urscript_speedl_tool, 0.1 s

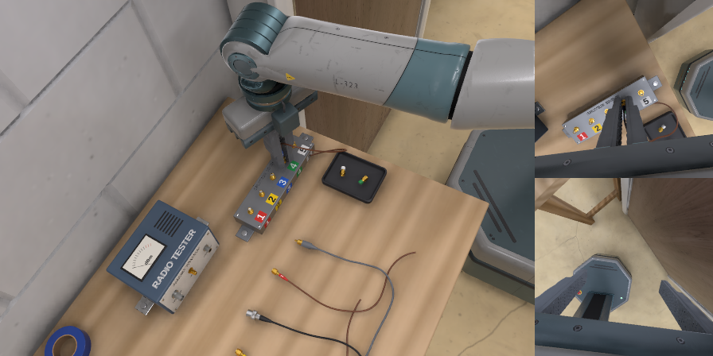R 236 472 676, 0 100 0, -24 0 97, 128. L -64 644 398, 0 100 1, 81 -1 59, 8. Camera 1562, -12 87 48, 99 14 0

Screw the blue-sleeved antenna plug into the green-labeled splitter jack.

speedl(in_tool([0.000, 0.000, 0.000, 0.00, 0.00, 0.00]), a=5) # right
rq_move(0) # right
speedl(in_tool([0.000, 0.000, 0.000, 0.00, 0.00, 0.00]), a=5) # left
rq_move(255) # left
